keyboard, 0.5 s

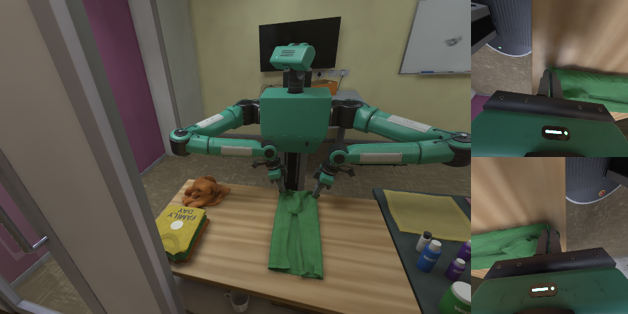R 172 626 818, 30 95 -8, 28 -1 96, 5. L 306 626 777, -30 95 8, -28 0 -96, 4. Base. Camera 1458, -3 48 88, 100 7 0

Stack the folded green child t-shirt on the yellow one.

R> a8 r47 s27 z2 L> a7 r47 s26 z2
